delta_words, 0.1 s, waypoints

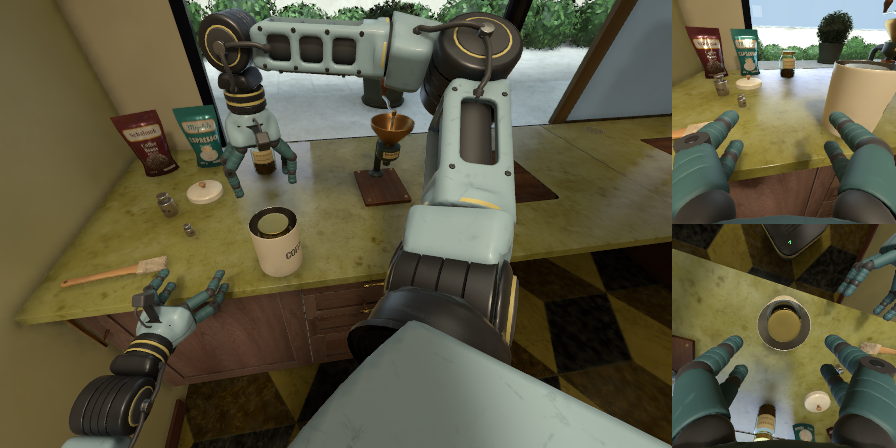R -139 289 428, 0 100 0, -90 0 -44, 85, tips 18 -51 131, 19 50 131, -19 50 131, -19 -50 131. L -285 453 307, 2 17 98, 100 0 -2, 94, tips 19 55 131, 19 -55 131, -19 -55 131, -19 55 131. Camera 536, 0 69 72, 100 0 0

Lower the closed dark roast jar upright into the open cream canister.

R up 7 away 1 tipaway 0 open 1t500500500i500500500m500500500r500500500 L away 1 open 2t500500500i500499500m500500500
